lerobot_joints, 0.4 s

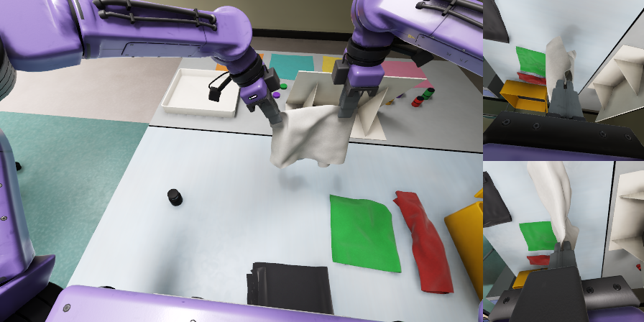R joints 123 38 73 89 -25 -123 1, 520 -190 355, 0 -10 -99, 100 1 0, 3. L joints 137 13 45 87 4 -59 -42, 520 -36 322, 1 -52 -86, 100 0 0, 3. Torso joints 719. Base. Head 6 54. Camera 122 7 684, 58 6 -81, 10 -100 0
{"right_j1.pos": 123.1, "right_j2.pos": 37.6, "right_j3.pos": 73.2, "right_j4.pos": 89.0, "right_j5.pos": -25.2, "right_j6.pos": -123.3, "right_j7.pos": 0.7, "right_grip.pos": 3, "left_j1.pos": 137.1, "left_j2.pos": 13.0, "left_j3.pos": 45.1, "left_j4.pos": 87.4, "left_j5.pos": 3.8, "left_j6.pos": -58.8, "left_j7.pos": -42.0, "left_grip.pos": 3, "t1.pos": 718.6, "forward.pos": 0.0, "left.pos": 0.0, "turn_left.pos": 0.0, "pan.pos": 5.7, "tilt.pos": 54.4}

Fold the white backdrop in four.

{"right_j1.pos": 124.1, "right_j2.pos": 41.9, "right_j3.pos": 76.0, "right_j4.pos": 92.1, "right_j5.pos": -22.5, "right_j6.pos": -119.5, "right_j7.pos": -0.3, "right_grip.pos": 3, "left_j1.pos": 144.7, "left_j2.pos": 12.3, "left_j3.pos": 45.6, "left_j4.pos": 85.4, "left_j5.pos": 7.8, "left_j6.pos": -70.8, "left_j7.pos": -34.1, "left_grip.pos": 7, "t1.pos": 718.6, "forward.pos": 0.0, "left.pos": 0.0, "turn_left.pos": 0.0, "pan.pos": 5.7, "tilt.pos": 54.5}
